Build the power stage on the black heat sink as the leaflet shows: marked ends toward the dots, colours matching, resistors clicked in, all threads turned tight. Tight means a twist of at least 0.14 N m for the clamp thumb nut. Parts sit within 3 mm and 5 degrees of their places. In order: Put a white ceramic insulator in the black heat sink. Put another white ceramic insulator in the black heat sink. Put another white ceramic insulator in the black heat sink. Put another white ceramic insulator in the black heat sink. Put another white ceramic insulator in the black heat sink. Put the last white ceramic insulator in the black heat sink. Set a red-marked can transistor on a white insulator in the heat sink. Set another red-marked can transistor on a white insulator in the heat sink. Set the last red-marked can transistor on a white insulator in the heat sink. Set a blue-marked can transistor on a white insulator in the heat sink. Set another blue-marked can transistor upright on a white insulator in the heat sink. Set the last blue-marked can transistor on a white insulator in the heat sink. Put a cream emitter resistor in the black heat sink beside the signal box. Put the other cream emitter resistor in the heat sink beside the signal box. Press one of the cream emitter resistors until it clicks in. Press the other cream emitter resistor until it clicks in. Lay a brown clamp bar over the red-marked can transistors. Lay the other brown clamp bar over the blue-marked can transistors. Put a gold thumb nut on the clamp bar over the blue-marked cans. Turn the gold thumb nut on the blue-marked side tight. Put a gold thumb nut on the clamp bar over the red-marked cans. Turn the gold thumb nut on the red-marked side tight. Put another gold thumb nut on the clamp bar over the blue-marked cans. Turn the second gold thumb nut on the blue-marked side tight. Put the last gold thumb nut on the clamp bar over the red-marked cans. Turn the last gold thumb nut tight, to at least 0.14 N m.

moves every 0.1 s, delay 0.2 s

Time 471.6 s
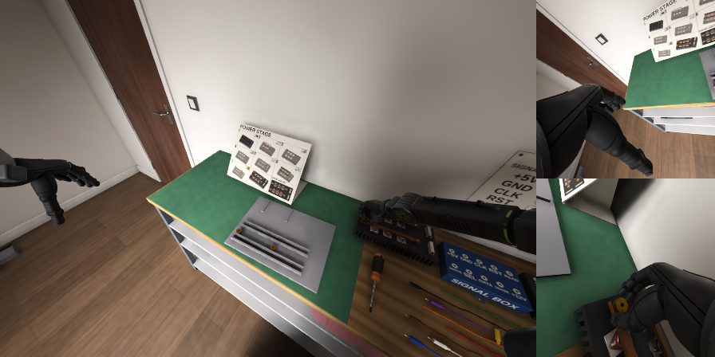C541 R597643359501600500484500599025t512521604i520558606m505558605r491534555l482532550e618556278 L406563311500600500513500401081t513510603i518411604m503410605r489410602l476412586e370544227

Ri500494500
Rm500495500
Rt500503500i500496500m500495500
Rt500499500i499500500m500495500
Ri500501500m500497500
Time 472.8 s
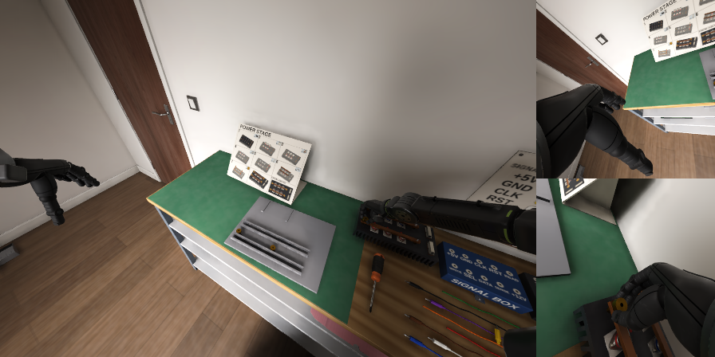C541 R597643359501600500485500599014t512524604i520552605m506551605r492534553l483533547e618556278 L406563311500600500513500401081t513510603i518411604m503410605r489410602l476412586e370544227

R500499499501554500500t503510497i499493498m499494497r500500498l500500498
R500499500502561499500t503511497i499492498m499493497r500500498
R500499500502564499500r500500498l500501498
R500499500501565499500r500501498e472507538
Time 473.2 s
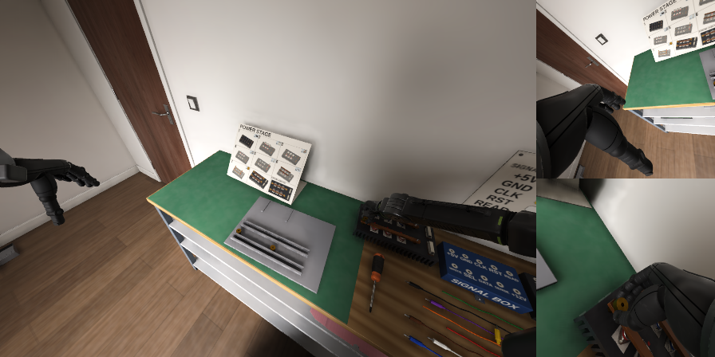C541 R596643359500600499532501595014t511525604i520552606m505551605r492534550l482533545e617559280 L406563311500600500513500401081t513510603i518411604m503410605r489410602l476412586e370544227

R499499500500565499500t503512497
R499499500500565499500e461500544
R499499499500565499500e455495546
R499499499499565499500t504513496m500495498r500501499l500501499e447486547
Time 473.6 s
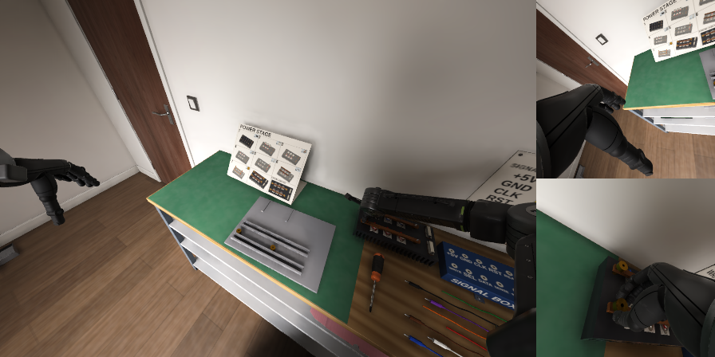C540 R597644359500600499588501548013t511524604i520550605m505550605r492534548l482534543e607561292 L406563311500600500513500401081t513510603i518411604m503410605r489410602l476412586e370544227

R499499499499565499500e441486545
R499498501500561498500e438489539
R499497502501543498500
R499497502501523499500
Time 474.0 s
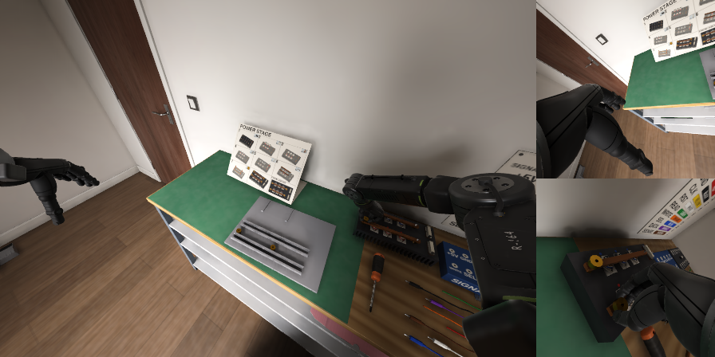C541 R597644358499600498597501475013t512525604i520551606m505550604r492535548l482535543e590557307 L406563311500600500513500401081t513510603i518411604m503410605r489410602l476412586e371544227

R500498501
Rt504511497i498491497r499501499
hold
Rt504510497
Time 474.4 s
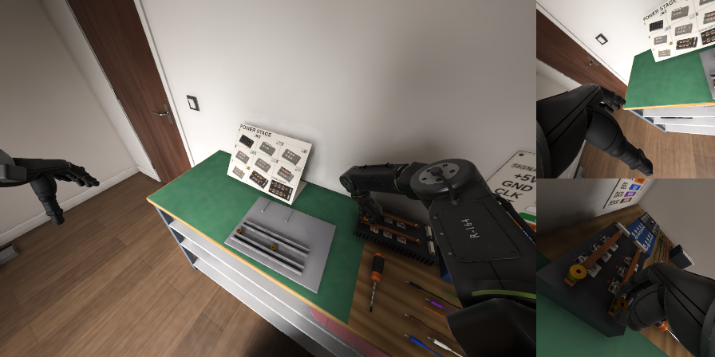C541 R596643359500600499586500449013t511526604i520552606m505551605r492535547l482535543e584557310 L406563311500600500513500401081t513510603i518411604m503410605r489410602l476412586e370544227

R500498501500499500500t502505499i500496499m500497499
R500498501500498500500t499500500i501500500m500501500r501499500
R500498501501491500500t500499500i500501500e501493500
R500499500501482500500t500498500i500502500m500501500
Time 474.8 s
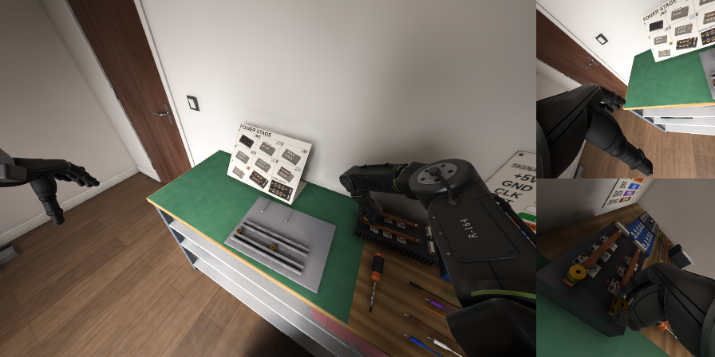C541 R597643359500600498586499449014t511525604i520552606m505552605r491536547l482535542e585557310 L406563311500600500513500401081t513510603i518411604m503410605r489410602l476412586e371544227

R500500499500466500500t501498500i499502500m500501500e518486491
R501500498500450500500t500496500i500503500m500503500e536491480
R500500498500438501500t500498500m500503499e549499468 Le500500501
R499499498500432501500i500503499m500503499r500500501l500500501e557509458 Le500499501
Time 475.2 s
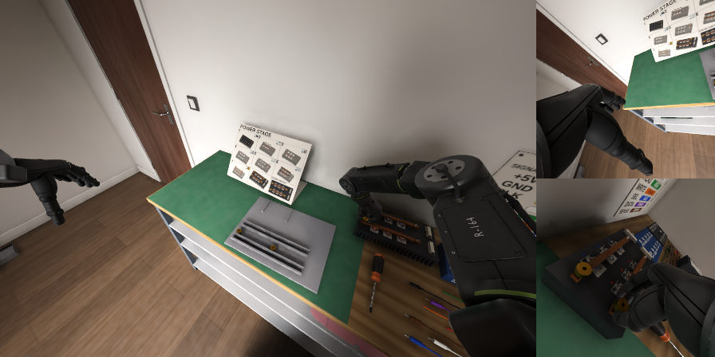C541 R597644359501600499596499473019t511523604i520555606m505554606r492535547l482535542e590553306 L406564311500600499513499401081t513510603i518411604m503410605r489410602l476412586e371544227

R499499499501430501500t501500500i500503499r500500503l501498502e556517450
R500498499501430500500i500502499r499501504l500499503e551518447
R501498499501430500500i500501500r500499505l501498504
R502498499501429500500t501499500l500499505
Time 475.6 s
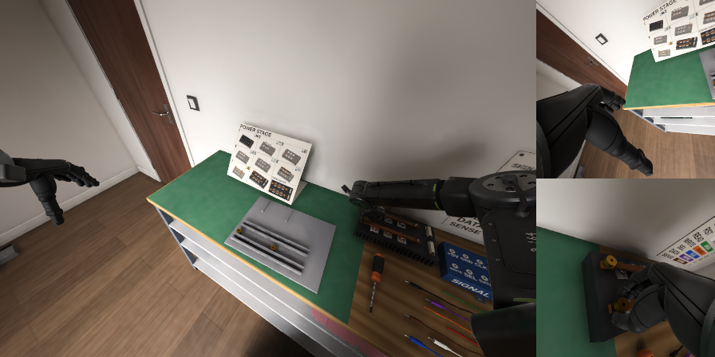C541 R596644359500600498587501548024t511521604i520558605m505557605r492535549l482534544e608557291 L406564311500600500513500401081t513510603i518411604m503410605r489410602l476412586e370544227

R501498498501433500500r500500503
R501499497501440501500i500499500r500500502
R501499498501447501500
R502499499502462501500l500500501
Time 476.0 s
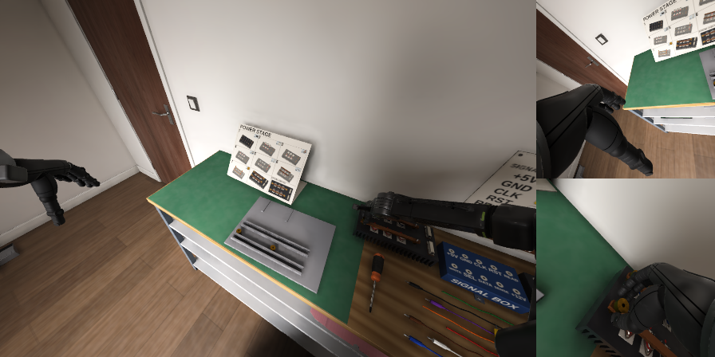C541 R596644359501600498526501597025t512521604i520559605m505558605r492535553l482532549e617557279 L406564311500600500513500401081t513510603i518411604m503410605r489410602l476412586e370544227

R502497501503479501500r500499501
R502498501502492500500
R501499500
hold
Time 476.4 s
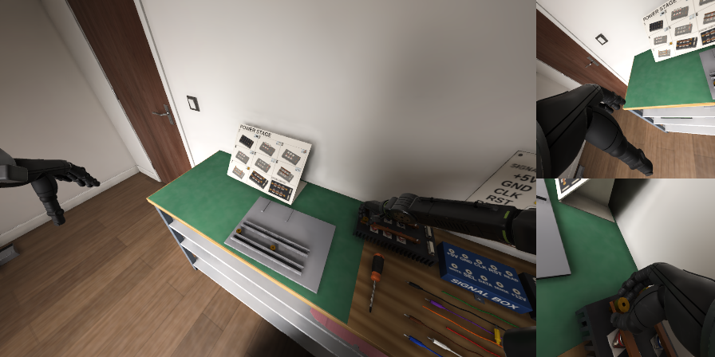C541 R596644358501600500485500599025t513521604i520558605m505558605r492534555l482532550e618555278 L406564311500600500513500401081t513510603i518411604m503410605r489410602l476412586e370544227

hold
Rt500502500i500497500m500497500
Rt500503500i500495500m500496500
hold
Rt500503500i500495500m500496500
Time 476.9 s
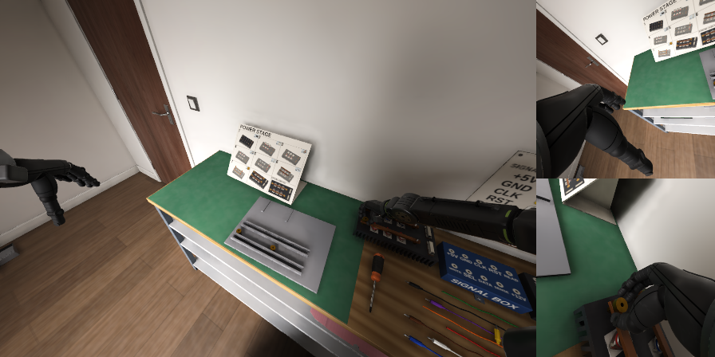C541 R597644359501600501484500599021t513522604i520555605m505555605r492533555l482532550e618555278 L406564311500600500513500401081t513510603i518411604m503410605r489410602l476412586e370544227

Rt500503500i500495500m500496500
Rt500498500i500495500m500496500
Rt500499500i499499499m501500500
Rt501505499i499497499m500499499
